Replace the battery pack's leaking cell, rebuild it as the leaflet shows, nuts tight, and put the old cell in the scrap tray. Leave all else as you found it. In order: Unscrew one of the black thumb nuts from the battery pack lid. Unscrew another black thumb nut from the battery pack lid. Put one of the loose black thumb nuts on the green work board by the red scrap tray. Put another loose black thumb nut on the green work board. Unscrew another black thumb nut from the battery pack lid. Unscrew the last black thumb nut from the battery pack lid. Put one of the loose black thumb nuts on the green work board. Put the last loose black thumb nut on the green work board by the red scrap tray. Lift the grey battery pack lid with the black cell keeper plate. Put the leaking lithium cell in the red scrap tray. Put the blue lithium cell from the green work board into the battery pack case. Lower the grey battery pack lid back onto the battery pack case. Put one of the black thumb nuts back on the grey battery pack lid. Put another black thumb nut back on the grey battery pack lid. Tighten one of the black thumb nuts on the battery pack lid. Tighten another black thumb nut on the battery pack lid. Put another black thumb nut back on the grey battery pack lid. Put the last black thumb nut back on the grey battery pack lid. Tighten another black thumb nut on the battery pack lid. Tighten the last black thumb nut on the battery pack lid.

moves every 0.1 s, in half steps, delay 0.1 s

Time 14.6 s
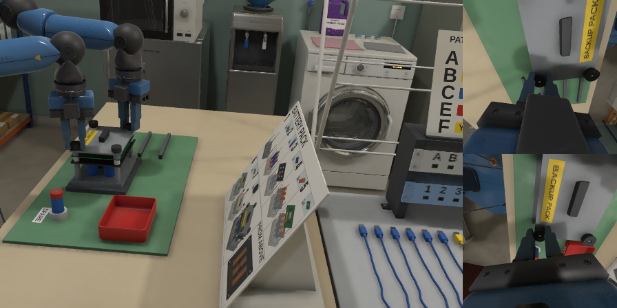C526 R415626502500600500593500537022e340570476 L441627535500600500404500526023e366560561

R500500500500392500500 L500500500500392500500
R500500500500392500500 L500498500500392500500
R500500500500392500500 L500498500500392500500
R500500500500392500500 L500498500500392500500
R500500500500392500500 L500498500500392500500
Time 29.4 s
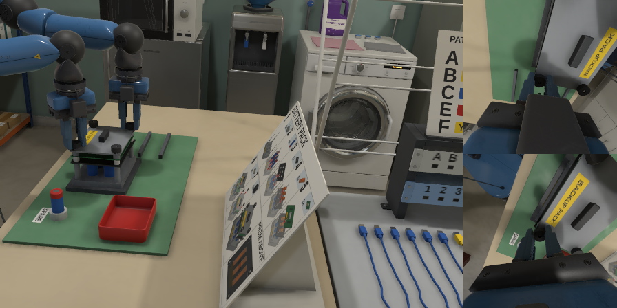C526 R415626502500600500562500578024e339570476 L441626535500600500403500476024e366560561

R500500500500392500500 L500498500500392500500
R500500500500392500500 L500498500500390500500
R500500500500392500500 L500498500500392500500
R500500500500392500500 L500498500500392500500
R500500500500392500500 L500498500500392500500
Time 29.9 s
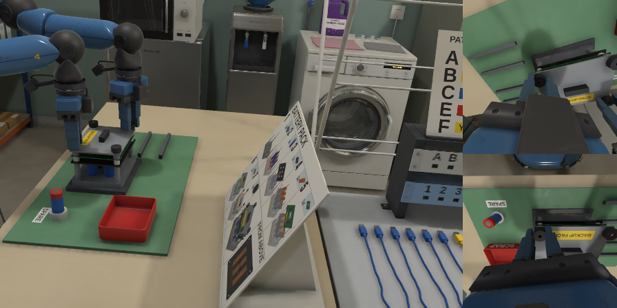C526 R415626502500600500466500594024e339570476 L441626535500600500471500404024e366560561

R501500502500392500500 L500498500500392500500
R501500502500390500500 L500498500500392500500
R501500502500392500500 L500498500500392500500
R501500502500392500500 L500498500500392500500
R501500502500392500500 L500498500500392500500
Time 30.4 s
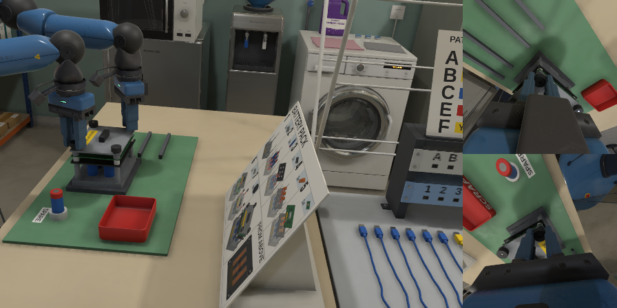C526 R415626502500600500404500529024e340570476 L441626535500600500559500419024e366560561

R501500502500392500500 L500498500500392500500
R501500502500392500500 L500498500500392500500
R501500502500392500500 L500498500500392500500
R501500502500392500500 L500498500500392500500
R500500500500392500500 L500498500500392500500
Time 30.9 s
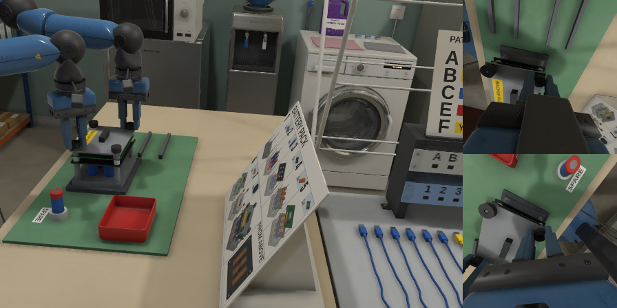C526 R415626502500600500426500433024e340570476 L441626535500600500600500509024e366560561

R500500500500392500500 L500498500500392500500
R500500500500398500510 L500498500500398500510
R498500501500436500508 L500498500500436500507
hold
hold
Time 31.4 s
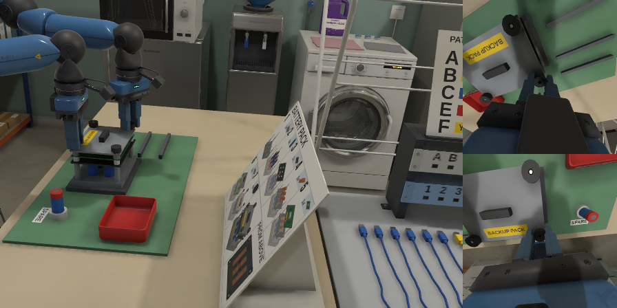C526 R416626502500600500506500400024e340570476 L441626535500600500555500583024e366560561

hold
R500500500 L498500501
R500500500500508500500 L498500501500506500500
R500498500500544500500 L498500501500544500500
R500498500500582500500 L500500500500584500500
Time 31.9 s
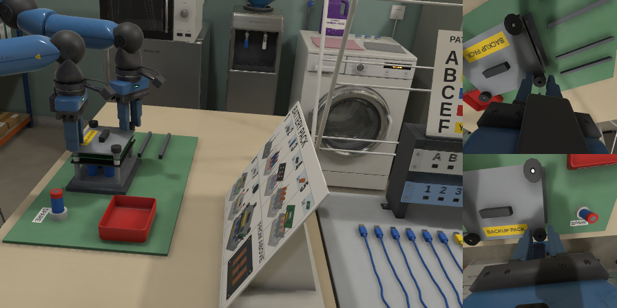C526 R415626502500600500499500400032e340570476 L441626535500600500560500580031e366560561

R500500500500600500500 L500500500500600500500
R500500500500602500500 L500500500500602500500
R500500500500602500500 L500500500500602500500
R500498500500604500500 L498500501500602500500
R500500500500604500500 L498498501500602500500
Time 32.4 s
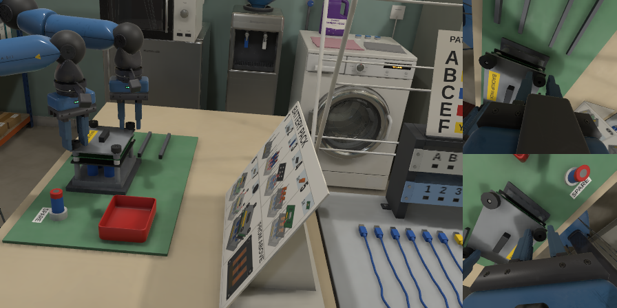C526 R416626502500600500425500434032e340570476 L441626535500600500600500507031e366560561

R500500500500602500500 L500500500500604500500
R498500501500602500500 L500500500500604500500
R498498501500602500500 L500500500501602502500
R500498500500604500500 L498500501501602502500
R500500500500604500500 L500498500500604500500
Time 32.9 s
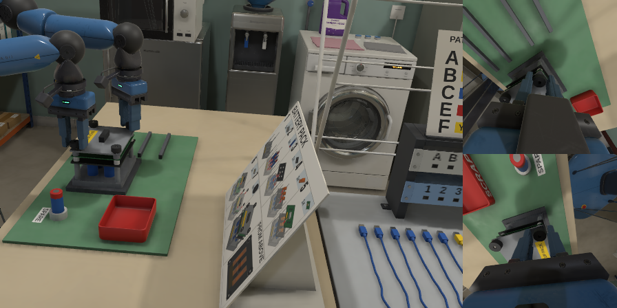C526 R415626502500600500406500535032e339570476 L441626535500600500554500416031e366560561

R500500500500602500500 L500498500500604500500
R500500500500602500500 L500500500500602500500
R500498500501602502500 L499500498500602500500
R500498500501596502500 L500498500500596500500
R500500500500560500500 L500498500500560500500
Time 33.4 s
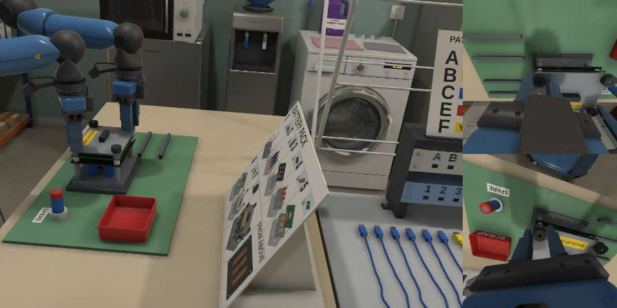C526 R416626502500600500468500595032e340570476 L441626535500600500469500405031e366560561

L500500500500520500500
R498500501500504500500
R498498501500500500469 L498498501500500500469
hold
R500500500 L500500500
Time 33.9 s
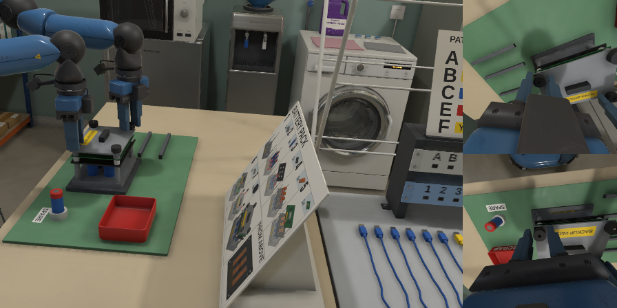C526 R415626502500600500494500600032e340570476 L441626535500600500445500417031e366560561

hold
hold
hold
R500500500500492500500 L500500500500492500500
R500500500500456500500 L500500500500456500500
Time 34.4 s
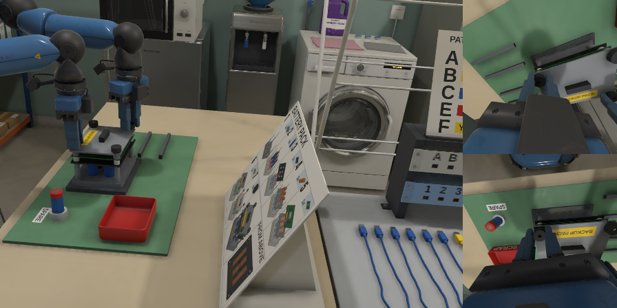C526 R415626502500600500493500600024e340570476 L441626535500600500445500416024e366560561

R500500500500418500500 L500500500500418500500
R500500500500402500500 L500500500500402500500
R500500500500398500500 L500500500500398500500
R500500500500396500500 L500500500500396500500
R500500500500396500500 L500500500500396500500
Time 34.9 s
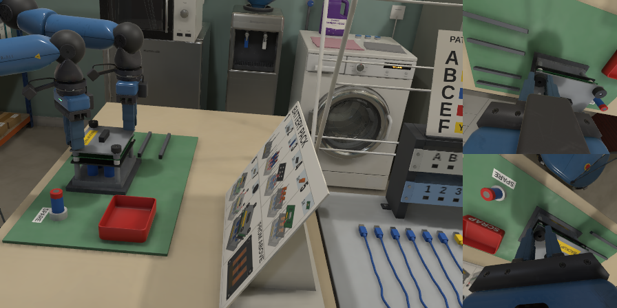C526 R415626502500600500430500571024e340570476 L441626535500600500513500401024e366560561

R500500500500396500500 L500500500500396500500
R500500500500398500500 L500500500500396500500
R500500500500398500500 L500500500500398500500
R500500500500396500500 L500500500500398500500
R500500500500396500500 L500500500500398500500
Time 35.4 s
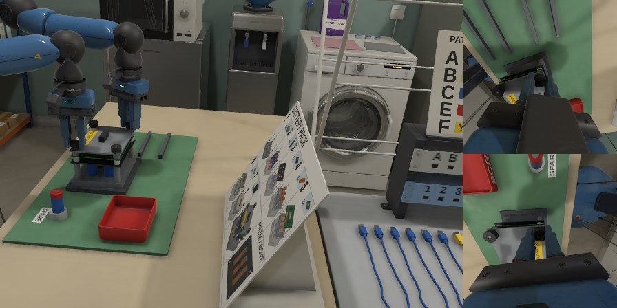C526 R415626502500600500402500481024e340570476 L441626535500600500590500456024e366560561

R500500500500398500500 L500500500500396500500
R500500500500398500500 L500500500500396500500
R500500500500398500500 L500500500500398500500
R500500500500396500500 L500500500500398500500
R500500500500404500500 L498500501500404500500
